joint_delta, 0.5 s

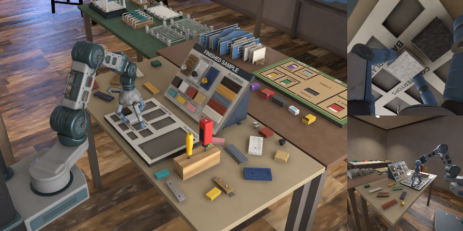R joints -24 6 29 105 2 47 27, 584 172 38, -1 -3 -100, 98 -19 0, 51, tips 0 -35 157, 108 0 150, 0 36 157, -108 0 150. Torso joints 547. Base. Camera -344 -1077 1137, 57 59 -58, 71 -70 -1

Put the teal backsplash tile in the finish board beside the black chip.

R478531466480503553488502t500499501i514500489m500501501r486500489 B500500500
